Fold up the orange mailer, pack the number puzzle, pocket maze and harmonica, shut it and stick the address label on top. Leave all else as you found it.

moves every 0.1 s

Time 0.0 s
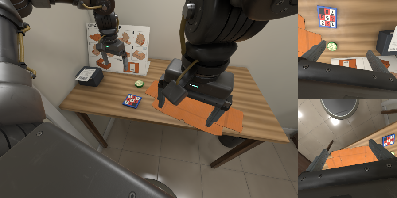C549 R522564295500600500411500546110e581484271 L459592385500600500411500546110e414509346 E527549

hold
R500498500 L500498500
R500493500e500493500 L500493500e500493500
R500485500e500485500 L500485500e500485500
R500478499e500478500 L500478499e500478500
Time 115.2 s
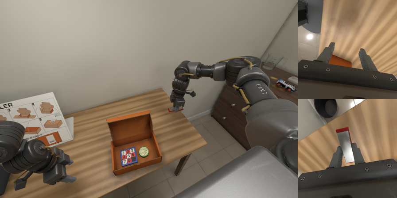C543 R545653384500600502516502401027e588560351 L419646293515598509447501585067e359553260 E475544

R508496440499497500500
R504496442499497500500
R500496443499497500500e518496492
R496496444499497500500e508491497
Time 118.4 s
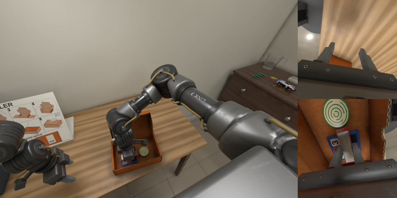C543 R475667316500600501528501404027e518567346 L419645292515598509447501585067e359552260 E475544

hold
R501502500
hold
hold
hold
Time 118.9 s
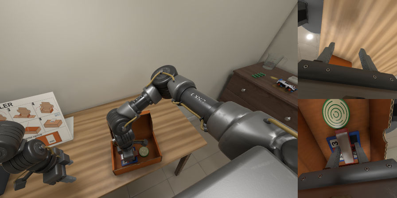C543 R475667316500600500528500404039e518568346 L419645292515598509447501585067e359552260 E475544

R501474497
R505451494 L502497503499500498510
R520448493 L512485518496501490500
R539466493e524471512 L524470535493502480515
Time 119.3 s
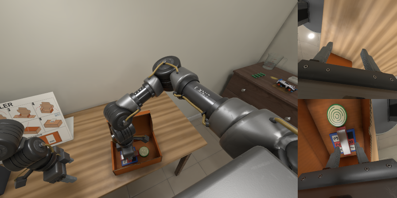C543 R478653315500600501528501404039e520558349 L421643295520598507447505585077e360552260 E475544

R556482497500500500500e533474514 L530462545491502475500
R566491501e543480515 L531461547490502474508
R570494506e555489515 L529463544490502475500
R569495510e564494513 L528465542491502475507
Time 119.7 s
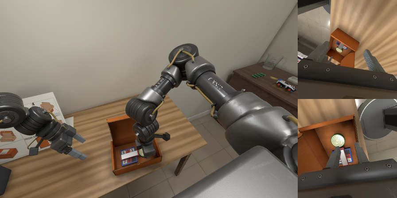C543 R501649314499600501528501404039e536551354 L432629312551586493456533584094e364550266 E475544

R569494515 L527466539492502476500
R563494517499500501536 L526468537492502478507
R541497518496500511500e602501494 L523472533493502481500
R518499518493500522540e619511479 L521475530493501483500
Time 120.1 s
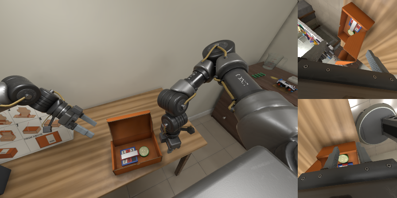C543 R523646320498600500528501404046e570549355 L441617325572568484470551580108e374551277 E475544

R500500519492501527540e610519469 L515482521496500488500
R491502517493500526528e584523467 L508492510498500494500
R479503513496500519500 L501497501
R467506507 L497499499500500499500
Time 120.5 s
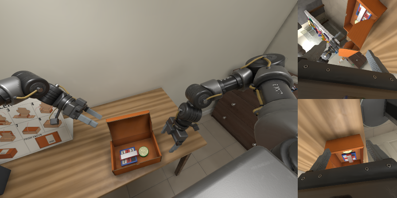C543 R521647327463592490528501404095e601557345 L445611332580556480478559578108e378552282 E475544

R469507501499500503500
R482504500
hold
hold
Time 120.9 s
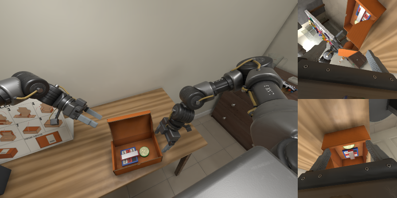C543 R514649327461591489528501404095e597559347 L446611332581556480479559578108e380552282 E475544

hold
hold
hold
R498501500 L498501501
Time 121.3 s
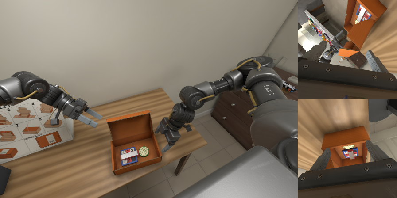C543 R514649328460591490527501404095e597559347 L446611332580556480478559578108e379552282 E475544

R499501500
hold
hold
hold
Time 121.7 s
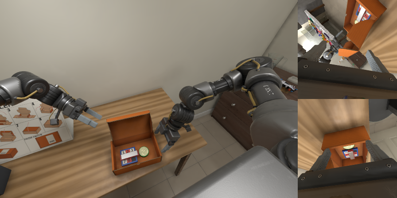C543 R514649328460591490527501404095e596559348 L445611333580556480478559578108e379552282 E475544

R499501500 L503502500
R498507500 L518507503
R497514499 L535513506
R497516499 L544516508
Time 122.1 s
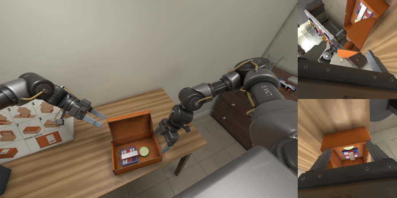C543 R513651328460591490528501404095e595561348 L452614334580556480479559578108e383555285 E475544

R498513499 L542516509
R498508500 L538514507
R499508500 L533511502
R499509500 L525504485500499499500
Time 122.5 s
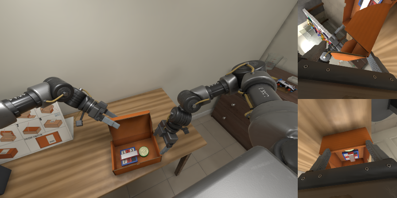C543 R512654328460591489528501404095e594563348 L467620336580556480479559578108e390561290 E475544

L517498467e475514481
L510498461501498498500
L508502465501498497496
L506507473501498497500
